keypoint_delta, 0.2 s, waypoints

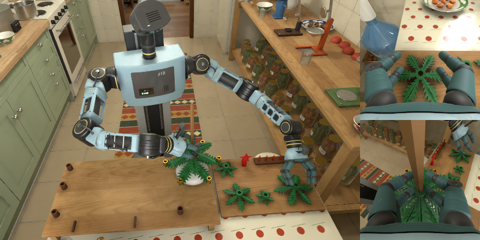R 35 717 645, 68 56 47, 57 1 -82, 19, tips 19 -18 131, 19 18 131, -19 18 131, -19 -18 131. L 462 859 570, 5 57 -82, -100 0 -6, 72, tips 19 44 131, 19 -44 131, -19 -45 131, -19 44 131. Base. Camera 948, -2 67 74, 100 2 0

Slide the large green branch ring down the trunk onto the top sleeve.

R500500500475500537526501463t500476500i500524500m500515498r500484499 L500500500496500499505500500t500500500i500500500m500500499r500501500 B500500500
